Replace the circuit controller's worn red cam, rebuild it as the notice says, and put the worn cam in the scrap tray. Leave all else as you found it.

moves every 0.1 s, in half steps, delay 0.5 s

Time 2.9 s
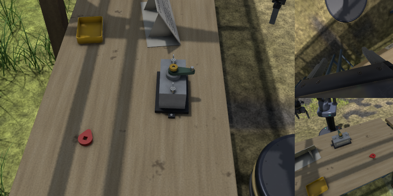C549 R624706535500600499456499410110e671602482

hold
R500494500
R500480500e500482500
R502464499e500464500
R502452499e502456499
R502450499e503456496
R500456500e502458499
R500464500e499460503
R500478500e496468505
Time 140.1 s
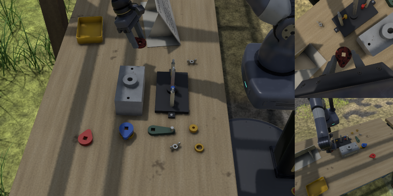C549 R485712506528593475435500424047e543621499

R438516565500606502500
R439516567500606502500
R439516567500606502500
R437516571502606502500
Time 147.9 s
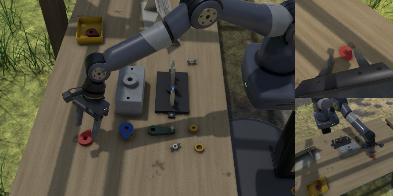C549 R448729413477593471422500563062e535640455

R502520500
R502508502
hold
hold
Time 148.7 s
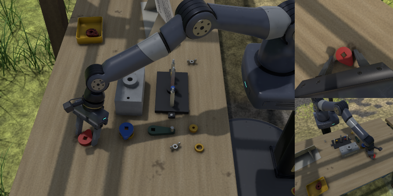C549 R446740413477593470421500562062e532649454

R502498502500500500490
R502498502500500500490
R502498502500500500490
hold
hold
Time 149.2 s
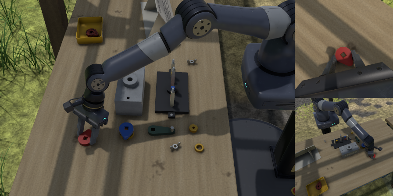C549 R446740413477593470421500562047e532649454

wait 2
R502478502500498500500
R506456503500492500500
R528438515500468502500
R553434529500440500500
R573440541500418498500
R583456547502404498500
R590464553502394500500
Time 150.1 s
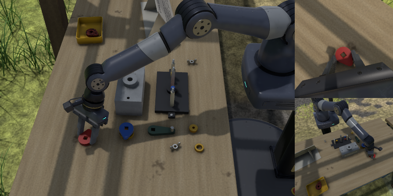C549 R446737413478593470420500560047e533646455

R595466558500388498500
R597468560500388498500
R593470561502390498500
R593468565502386498500
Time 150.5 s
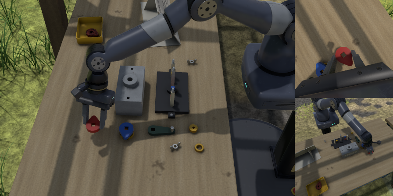C549 R461724420497593463400500507047e537633462

R592468567502386498500
R587468565502388500500
R585468565502388500500
R583468566504388498500
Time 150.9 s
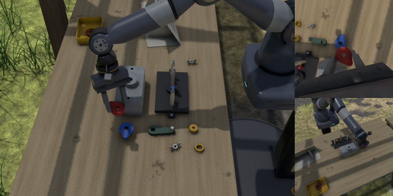C549 R478717431522593470421499439047e540625465

R581468566504388498500
R577470564502390500500
R573470559502396500500
R555476546502418500500
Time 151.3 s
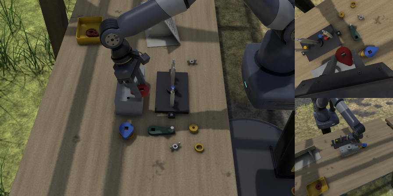C549 R497711445536593497494499400047e549613465

R533484529502450500500
R518492516502474500500
hold
hold
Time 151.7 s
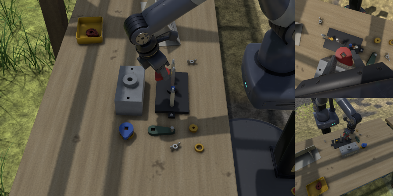C549 R516704460524593528576500435047e567598466

hold
hold
hold
R500500500
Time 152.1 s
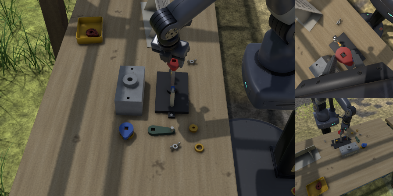C549 R521702464517593534589500455047e573594467

hold
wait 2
R502510502
R502520502498502500500
R502524502
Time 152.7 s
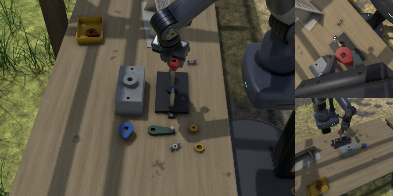C549 R520702464517593534589500455047e573594467

R502526502
R500528502500500500500
R500528502
R502528502
R502532502
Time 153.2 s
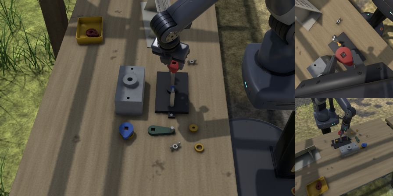C549 R521706464517593533589500454047e571596466

R502544500
R502554500
R502560500
R502558500
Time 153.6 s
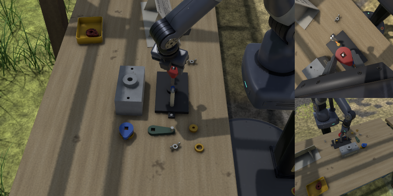C549 R520712464517593533589500454047e567598465

R502550500
R502538500
R502526500
R502516500
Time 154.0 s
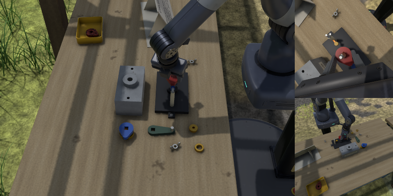C549 R520723464517593533589500454047e561603463

R502506500
hold
R502502500
hold
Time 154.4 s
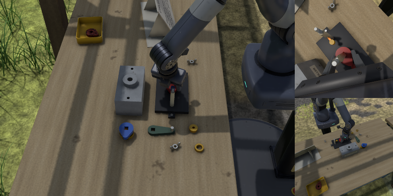C549 R520733464517593533589500454047e556608461

R502502500500500500515
R502500500
R502496500
R502478502
R502462502
R502444502
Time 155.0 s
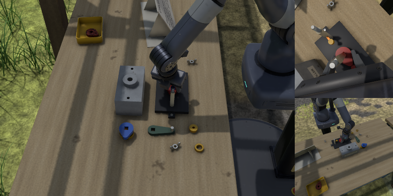C549 R520733464518593534589500454050e555609460

R502430502
R500422502
R500424502
R502430502
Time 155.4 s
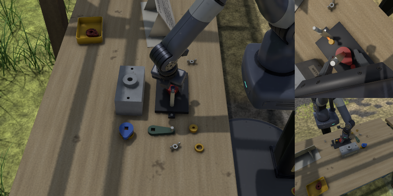C549 R521728464517593534589500454062e557606461

R504438498
R508460481
R514486458500500500482
R521512433
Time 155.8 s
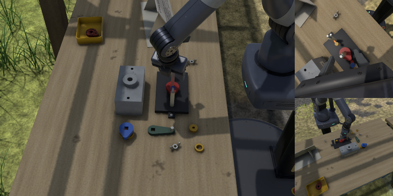C549 R520712464517593533589500454062e566599464

R527530417
R530542406
R532548404
R532550402498500500500
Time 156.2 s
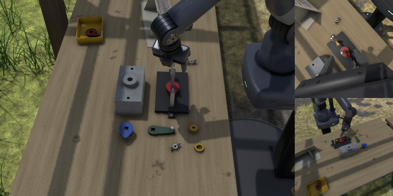C549 R522705459517593533589500454061e572595464

R530548404
R530550402498498500500
R530550406
R529546410
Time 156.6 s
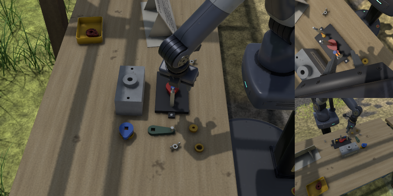C549 R528713439517592534589500454044e570600452

R529544414
R521534435
R514520460
R506508483
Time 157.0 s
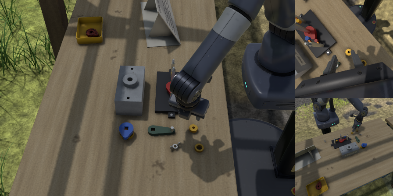C549 R535724418517593534589500455044e568609438

hold
hold
hold
hold
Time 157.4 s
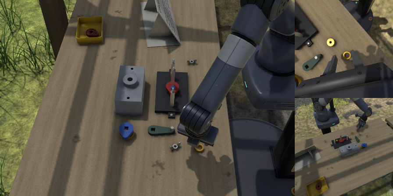C549 R539732403517593534589500455044e568617428

R500508502
R500520500
R500528500
R500528502
R500522502
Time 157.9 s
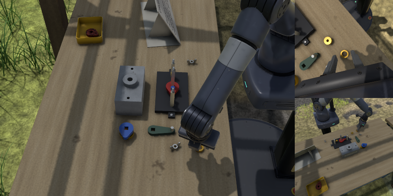C549 R539732403517593533589500455044e568617428

R500512502
R500504502
hold
R502500502500500500460
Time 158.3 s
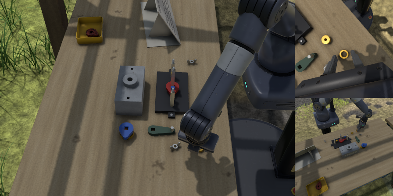C549 R539738403517593534589500455044e567620426

R502498502500500500460
R502498502500500500460
R500498502500500500465
hold
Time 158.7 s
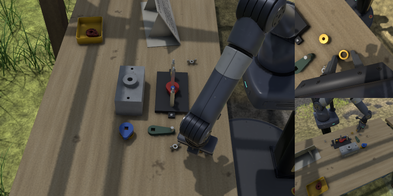C549 R539740403517593534589500455044e566622425

hold
hold
hold
R502484502
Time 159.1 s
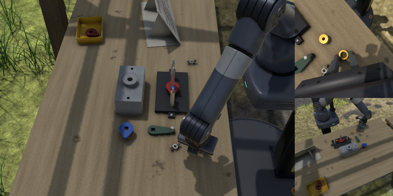C549 R539740403517593534589500455028e566622425

R501468506
R495454525
R487446548
R481446568500498500500
R477448583
R474450593
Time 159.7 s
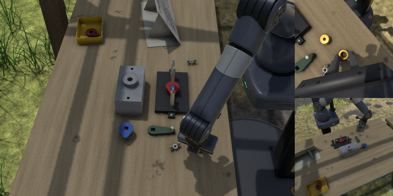C549 R539735404517593534589500455028e567620427

R472450599
R472452597500498500500
R470452600
R472452599502498500500
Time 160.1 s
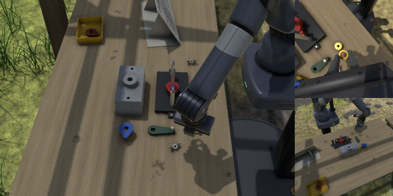C549 R535725416517593533590500456028e568610437

R472452599
R472452597
R475458591
R483466568
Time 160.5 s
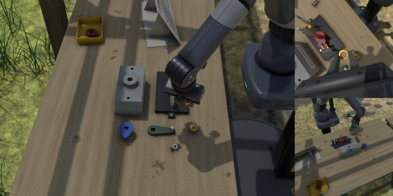C549 R528715438516593533590499456028e570601452

R490478543
R494490521502498502500
hold
hold
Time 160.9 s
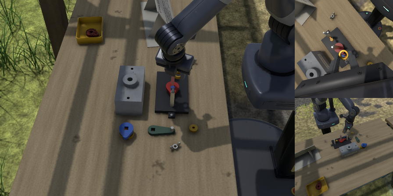C549 R522705459516593533590499457028e572595464

hold
R502510500
R502522502
R502528502
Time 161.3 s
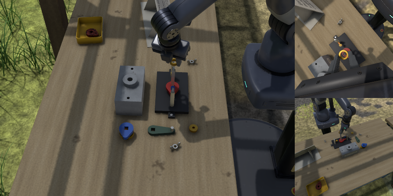C549 R520702464516593534591500458028e573594467

R502530502
R502528502
R500530502
R500536500
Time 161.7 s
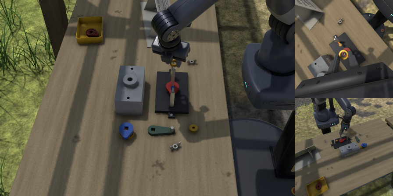C549 R521704464516593534591501458028e572595466

R502544500
R502552502
R502558502
R502556502498500500500
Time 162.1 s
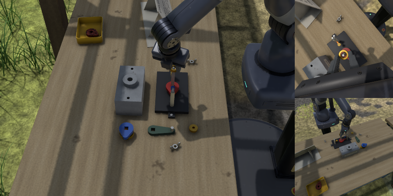C549 R520711464516593534591501458028e568597465

R502548502
R502532502
R502518502
R502506502
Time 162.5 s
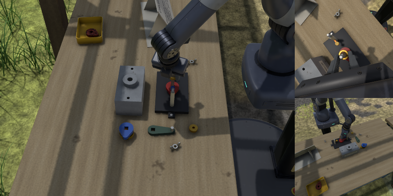C549 R520724464516593534591501458028e562603462

hold
hold
R502502502500500500516
R502498502
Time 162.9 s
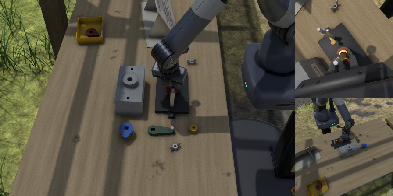C549 R521730464515593534591500458028e557606461

R502482502
R500462502
R502442502
R502430502
R502424500
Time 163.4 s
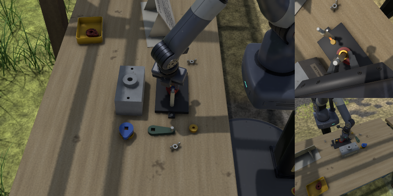C549 R521730464516593534591500458038e557607461

R500426500
R498436498
R493452493498498500500
R475478470492492503500
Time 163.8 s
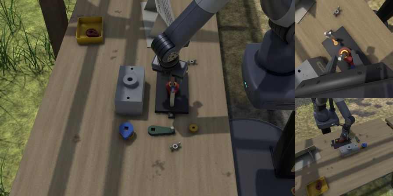C549 R521719464515593534591500458044e564601463

R452504449488488505518
R439524434486486505500
R432536427483484506500
R429544421481482506500
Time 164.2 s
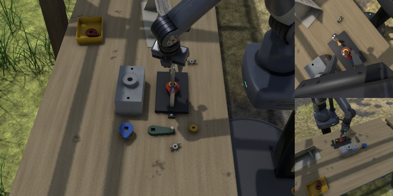C549 R520705463515593533591500459044e571595466

R429546419481482506500
R429546417481480506500
R429546419479480506500
R431544423478482504500
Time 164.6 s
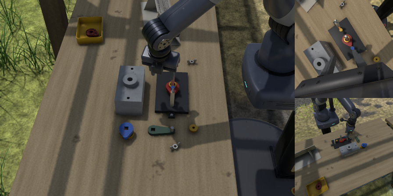C549 R507709450509597525595500468062e564601461

R436540430482484504500
R452530445486488503500
R472518465490492503500
R486508485
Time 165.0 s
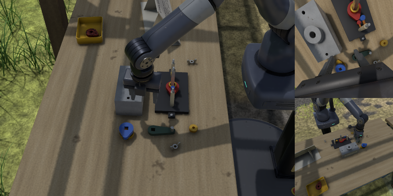C549 R491720431502599511598500482062e553613454

hold
R502498502498500500500
R502498502
hold
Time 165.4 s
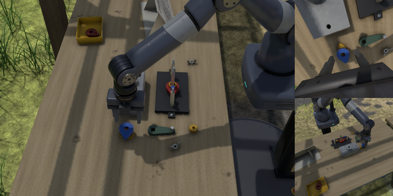C549 R481727419500600501600500492062e546624449

R502500502
R504510500
R504522500
R502534502
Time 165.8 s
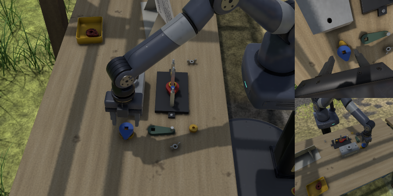C549 R480727418500600500600500492062e546625449

R502538502
R502540502
R502536502
R502528502
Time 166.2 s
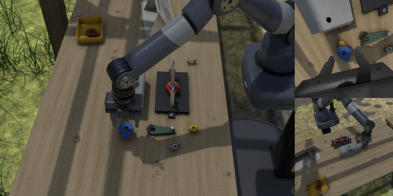C549 R480730418500600500600500492062e545626449

R502514502
R502504502
hold
R502498502500498500460
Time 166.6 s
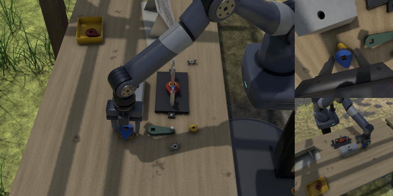C549 R480739418500600500600500492062e543631448

R502498502500498500460
R502498502500500500460
R502498502500500500460
R502498502500500500490
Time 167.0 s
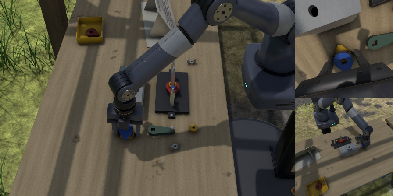C549 R480741418500600500600500492062e542632447

R502498502500500500490
R500498502500500500490
hold
R502498502
